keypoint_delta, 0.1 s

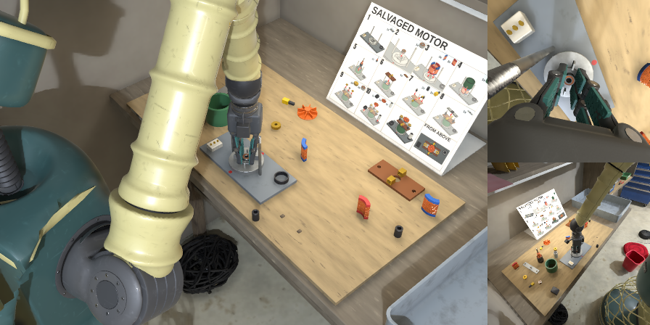R -24 1008 1065, 0 100 -1, 99 0 -12, 19. Base. Camera 1068, -2 70 71, 100 3 0

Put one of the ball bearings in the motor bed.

R500500500486499502513499499 B500500500
